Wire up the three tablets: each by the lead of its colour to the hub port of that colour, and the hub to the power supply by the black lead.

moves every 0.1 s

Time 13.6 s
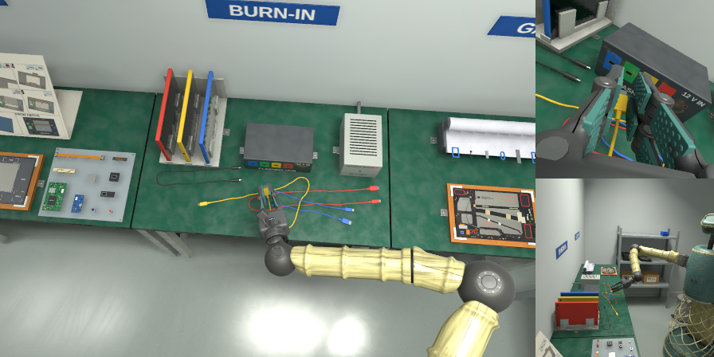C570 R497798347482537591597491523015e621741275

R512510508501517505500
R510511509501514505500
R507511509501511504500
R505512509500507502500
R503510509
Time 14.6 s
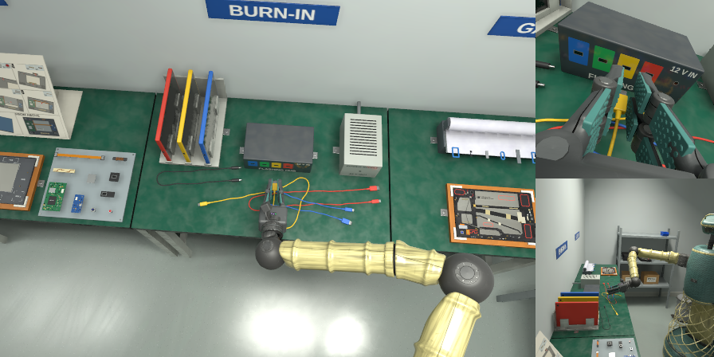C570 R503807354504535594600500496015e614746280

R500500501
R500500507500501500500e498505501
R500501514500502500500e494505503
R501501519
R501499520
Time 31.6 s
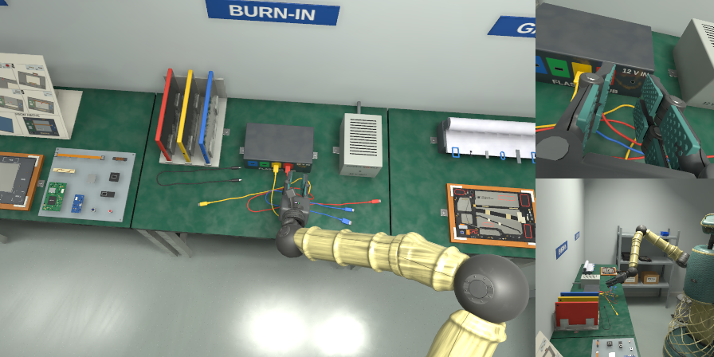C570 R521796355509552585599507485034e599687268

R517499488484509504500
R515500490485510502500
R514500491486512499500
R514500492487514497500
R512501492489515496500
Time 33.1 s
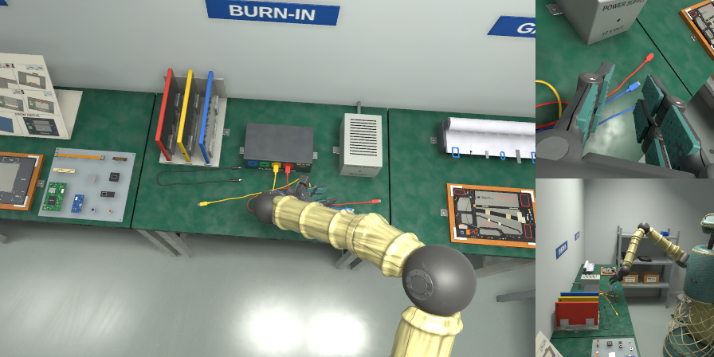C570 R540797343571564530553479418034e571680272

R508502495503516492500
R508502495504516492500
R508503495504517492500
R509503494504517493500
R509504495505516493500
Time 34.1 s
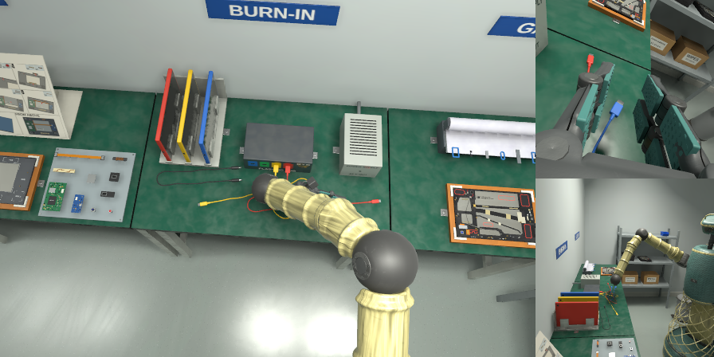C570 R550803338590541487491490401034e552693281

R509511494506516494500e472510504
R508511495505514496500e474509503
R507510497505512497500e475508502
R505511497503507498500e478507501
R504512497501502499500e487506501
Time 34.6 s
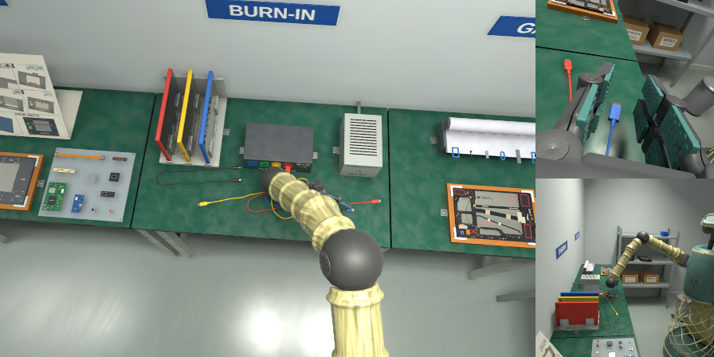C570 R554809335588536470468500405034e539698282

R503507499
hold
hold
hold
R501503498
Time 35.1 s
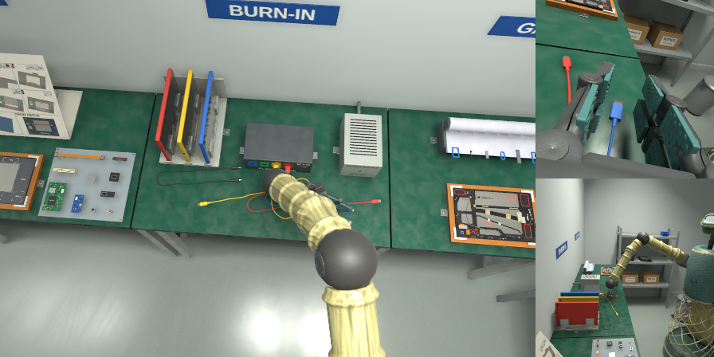C570 R555811335588536470468500405034e537699282

R503507497500501500491
R504510498
R502511499
R501511499
R500509499
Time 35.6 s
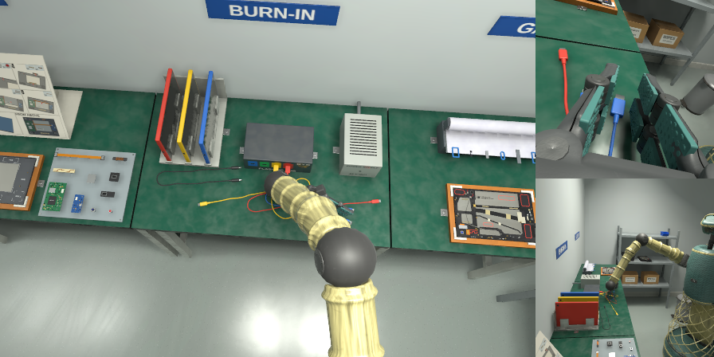C570 R556816335588536469467500406025e538702284

R500508499
R499506500
R499503500
hold
hold
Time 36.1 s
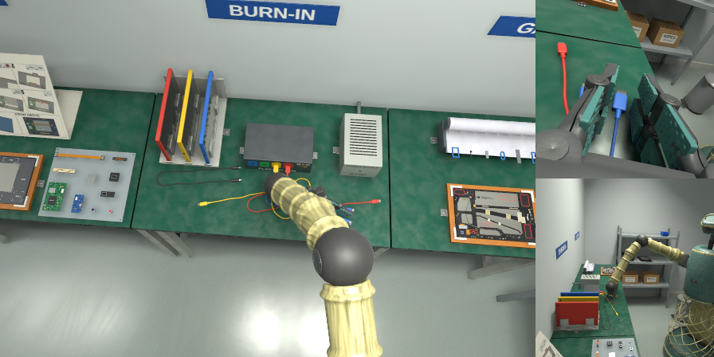C570 R556819334588536469467500406025e537704284

R500502500500500501490
R500502500500500501490
R500502500500500500490
R500501499500500500484
hold
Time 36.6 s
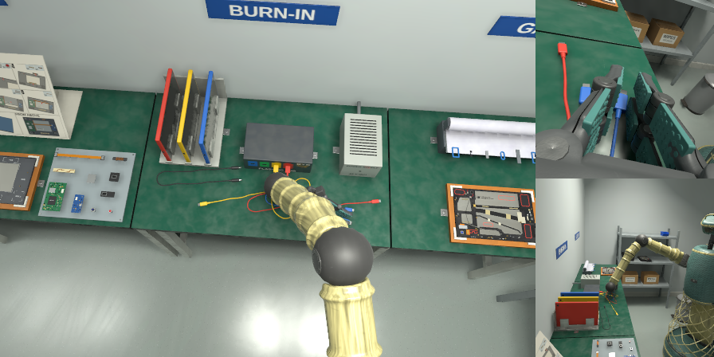C570 R556819334588536469467500406015e537704284

hold
hold
hold
R499491500
R497481500500499501500
R493472500500495500500
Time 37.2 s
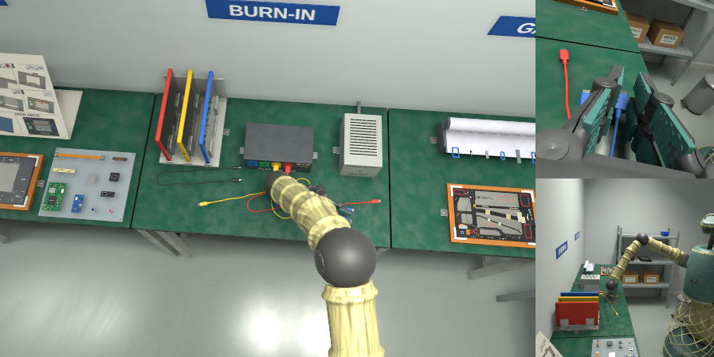C570 R556814335588537470468500405015e538701283

R489470501499491500500
R483473503499487500500
R478476505498483500500
R476481505498481499500
R474485505498481499500
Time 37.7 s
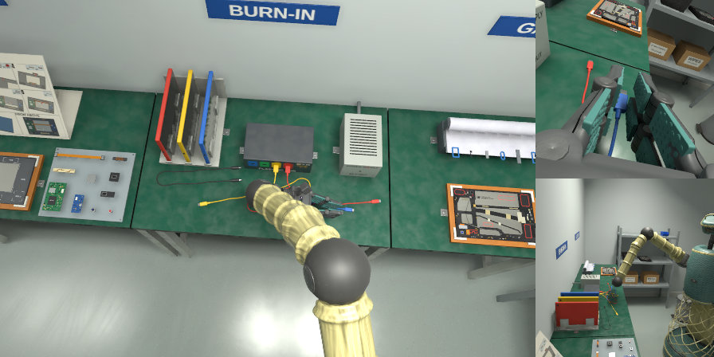C570 R545801336594535496497497400015e531688275

R475489505498482500500
R476492505498482501500
R478494505498482501500
R478495504499481501500
R479495504499481501500
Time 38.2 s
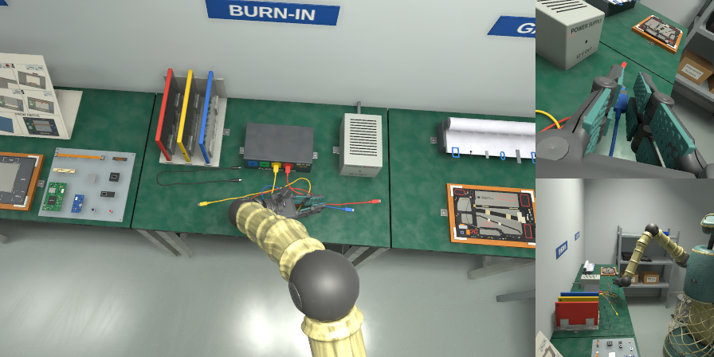C570 R534798339590536524527494404015e524679268

R480496504498482501500
R481497505499482501500
R482498505499481501500
R482498504499481501500
R481497504499481502500
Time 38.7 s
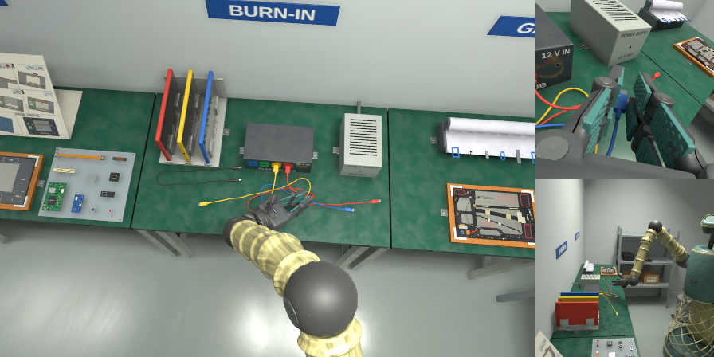C570 R523796341574538555561493421015e522672263

R480498504500481502500
R480499504500481502500
R479501505500482502500
R479501505501482502500
R476502506502481502500
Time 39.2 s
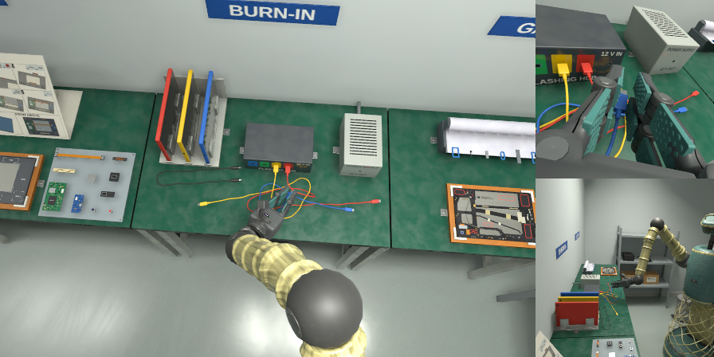C570 R513796344553540575583495444015e523668259

R474503506502481501500
R470504508502481501500
R467507509502481502500
R464510510502481502500
R463513512503482501500e509516517
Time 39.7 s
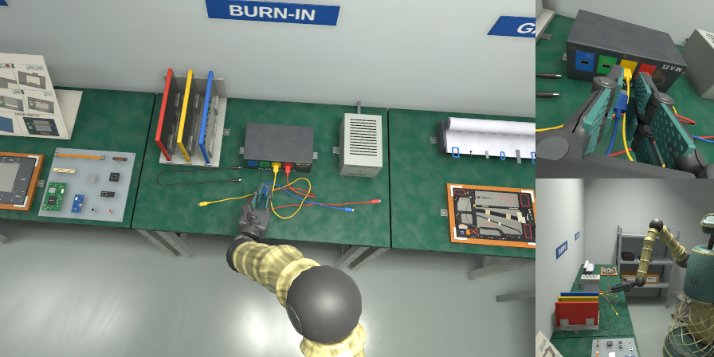C570 R494800348520537591598499479015e523670260

R467515513503484500500e525524526
R475515514503487501500e535528529
R486514513502492501500e524523522
R494511511
R497506505
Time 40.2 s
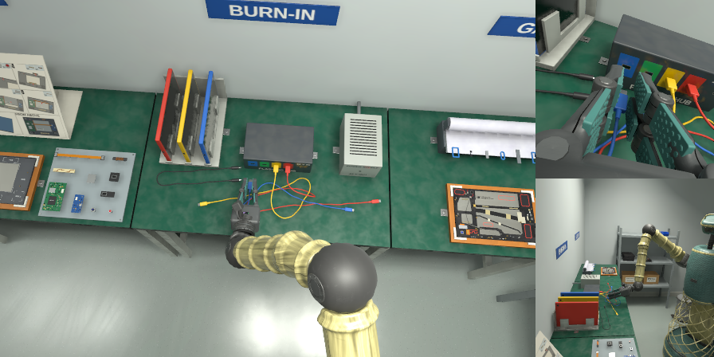C570 R484807354505534594600500494015e532681272

hold
hold
hold
hold
hold
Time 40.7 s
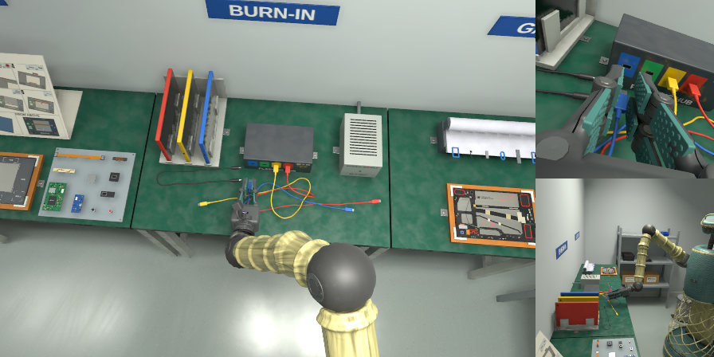C570 R484807354505534594600500494015e532682272

R501499501
hold
R500500500
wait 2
R500500507
R501500515
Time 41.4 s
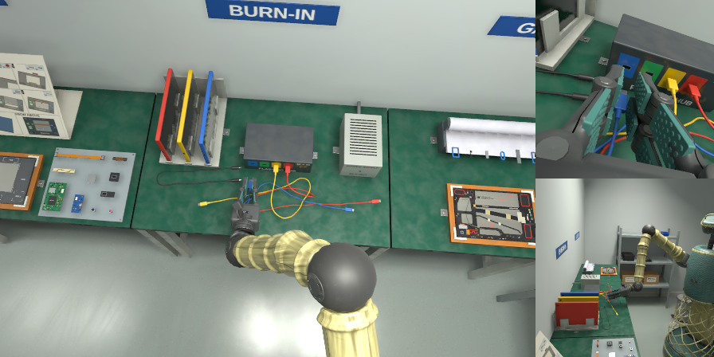C570 R484807356505534594600500494015e532682272

R502500519
R502500519
R501500517
R500499514e498502501
R500499510
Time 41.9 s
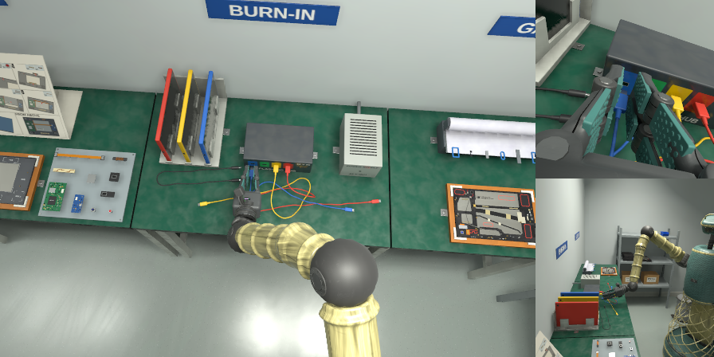C570 R485807365506534594600500494015e533685274

R500499507
R501500505
R500500505
R500499505
R500499505
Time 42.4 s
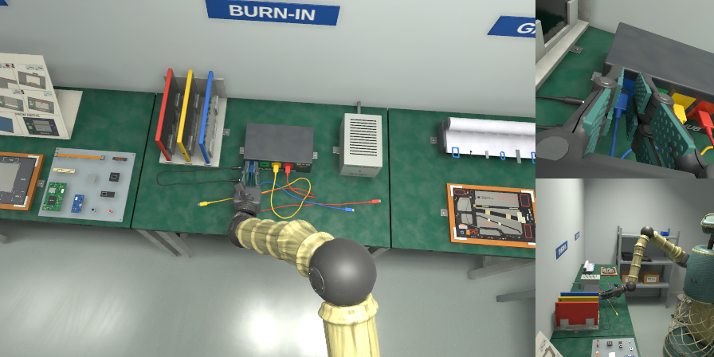C570 R485807369505535594600500494015e533686275

R501499507502500500500
R501500508
hold
hold
hold
R500500506
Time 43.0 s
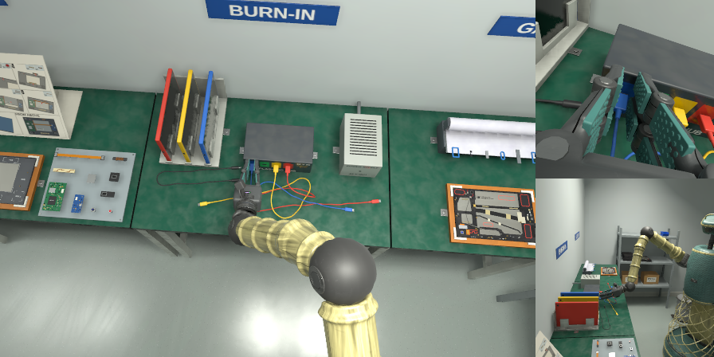C570 R485807370505534594600500494015e533687275

R501500507
R501500508502500500500
R501500509503500500500
hold
hold
R501500507
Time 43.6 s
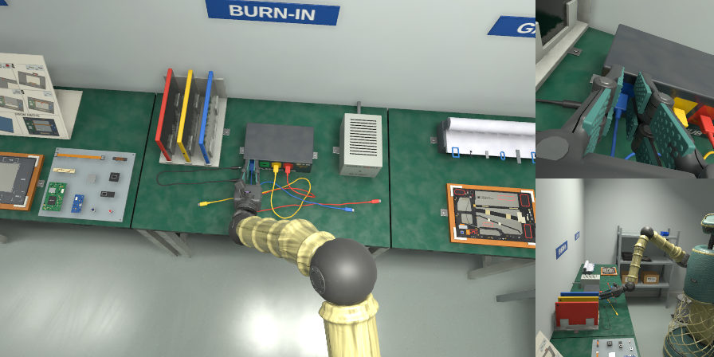C570 R485807370505534594600500495015e534687276

R500499505501500500500
R500499502500501500500
R500499500500501500500
R500499499500500500500
R500499498
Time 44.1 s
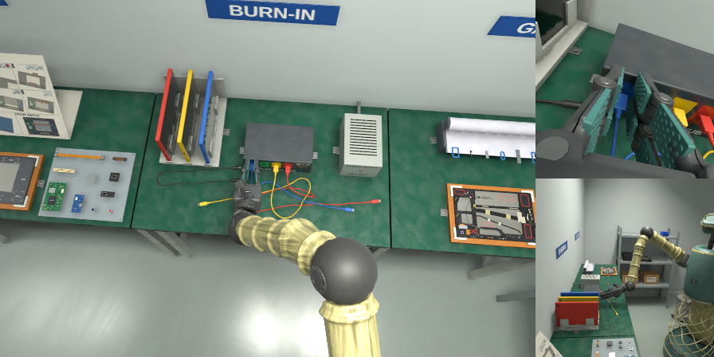C570 R485807370506535593600500494015e534686275

hold
hold
R500499499500500500511
hold
R500500500
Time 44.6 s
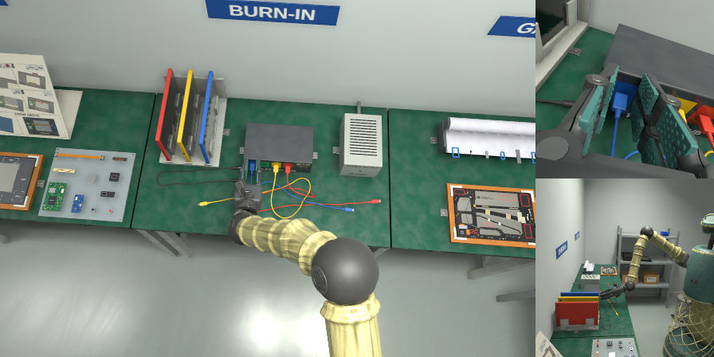C570 R485807370505535594600500494026e534686275

R499499499
R499493494
R497485488500501500500e496486491
R494480485500504500500
R490478485500508499500
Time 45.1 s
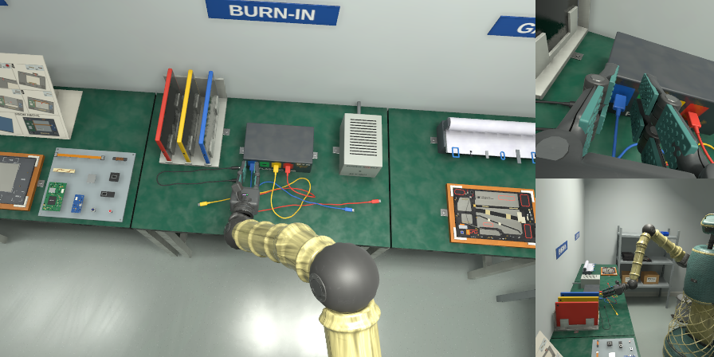C570 R483801365509535593600500490026e533681272

R488481489500513500500
R488484494500517500508
R488488497500519500500
R488491498500519500500e468507495
R490494498500519500500
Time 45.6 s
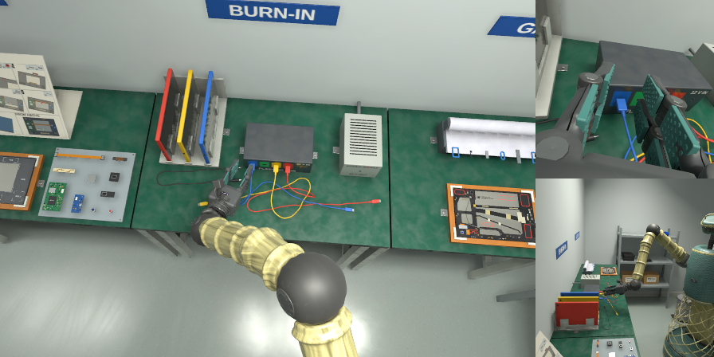C570 R477794362537535586592500460034e519680267

R491495499500519500500
R492496500500519500500
R492498500500519500500
R493499500500519499500
R493500501500519499500
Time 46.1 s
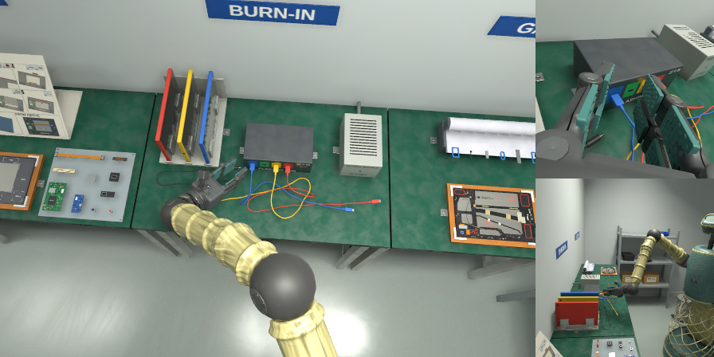C570 R473792362565536567572500430034e508689269

R493502501500518500500
R493503501501518500500
R493504502501518500500
R491506503500518500500
R491509504500518499500
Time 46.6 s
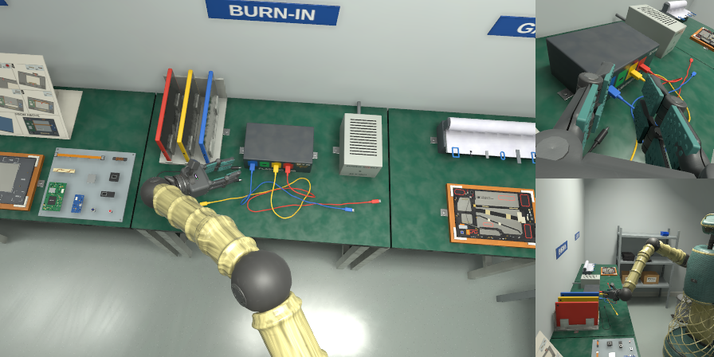C570 R469795363584536541544500410034e498705273

R491512504500518499500
R491516505500518500500
R492520505501518500500
R496525504501516499500
R500526503500513499500
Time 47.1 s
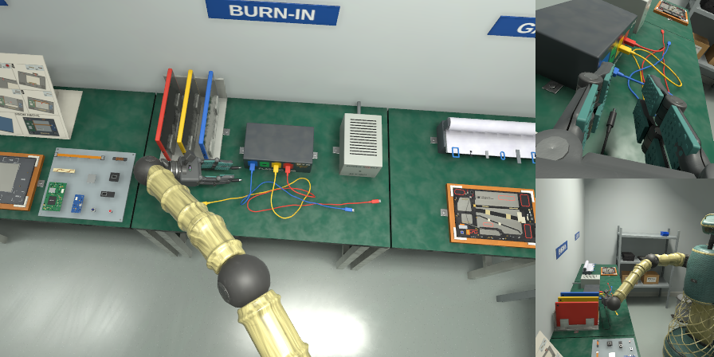C570 R465806365592537511512500401034e488736276

R503521502500507499500
R504516501501503500500
R503507500
R501503500
hold
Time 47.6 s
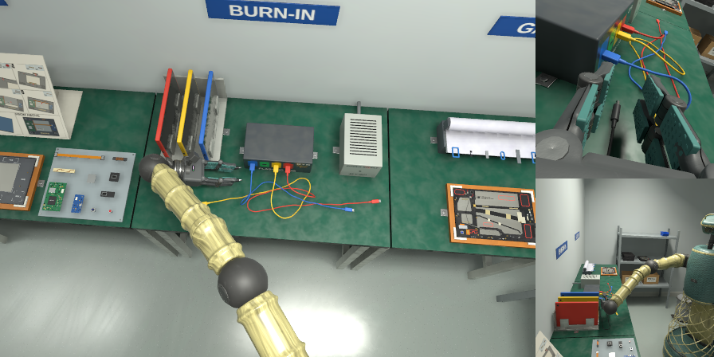C570 R466811365593537507507500400034e486748276

hold
R502502500
R504506499500499500486
R504509499
R502510500
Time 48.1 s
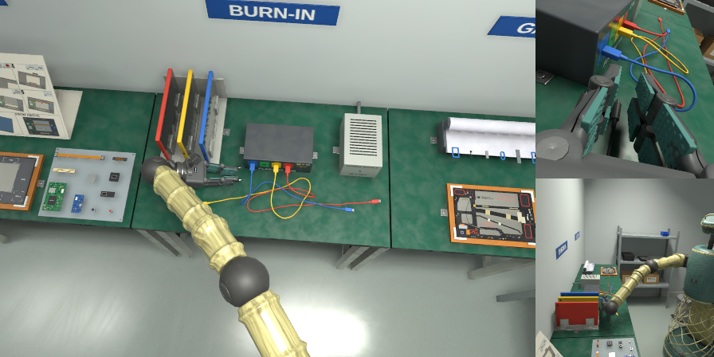C570 R467814365593537508508500400020e487748276

R501511500
R500512500
R500509500
R500507500
hold
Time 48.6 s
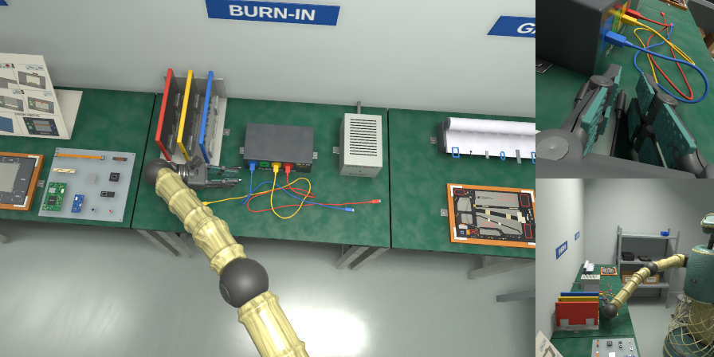C570 R468819365593537508508500400020e487753276

hold
hold
R500502500500500500490
R500502500500500500490
R500502500500500500490
R500502500500500500495
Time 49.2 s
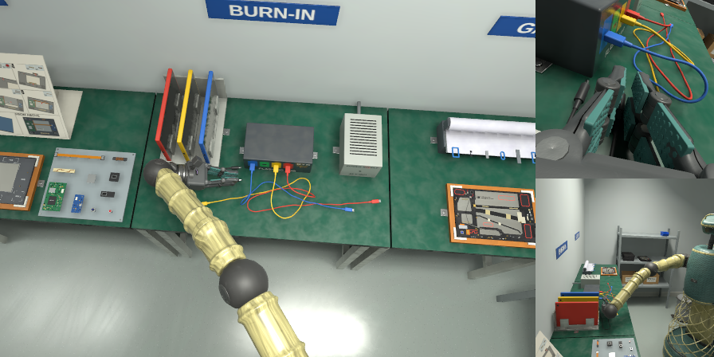C570 R468819365593536507508500400011e487753276

R500502500500500500495
R500502500500500501495
hold
hold
hold
hold
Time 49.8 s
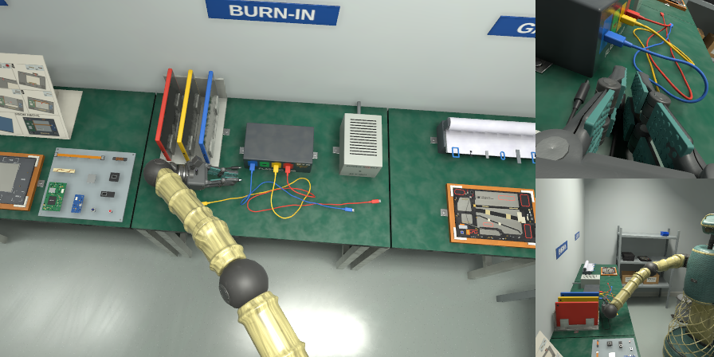C570 R468819365593536507508500400009e487753276

R500491500
R500480499
R500467499500499501500
R500460499500498501500
R502453499500497501500
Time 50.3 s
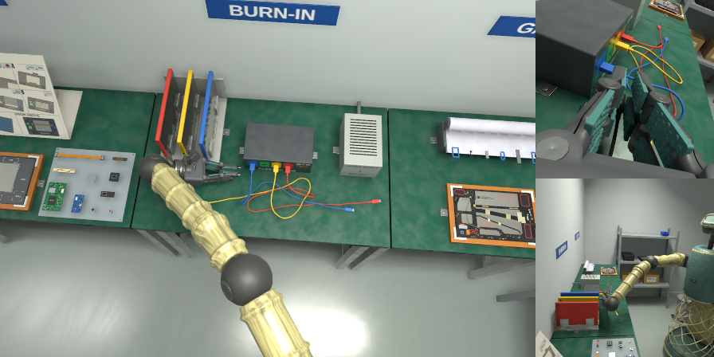C570 R468804365592537510511500401009e489740277

R503449499499496501500e509447496
R504446500499494502500
R504446500500493502500
R505446501500492502500
R505447501499492502500
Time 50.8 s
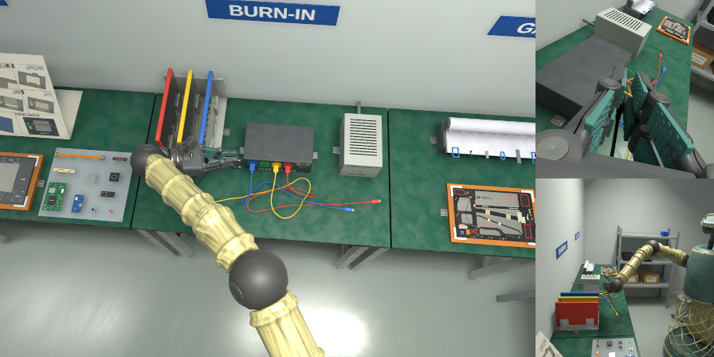C570 R470779365590540520522500402009e496710274

R504446501499491502500
R503446501499491502500
R502446502499492502500
R501447502499492502500
R499446502500493501500
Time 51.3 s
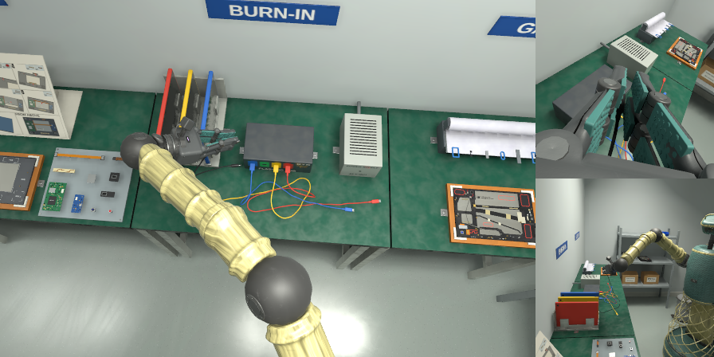C570 R471749366584543534538499407009e506687267

R498446501500493501500
R497447502499493501500
R497447503499494501500
R496446503500494501500
R496447502500493501500
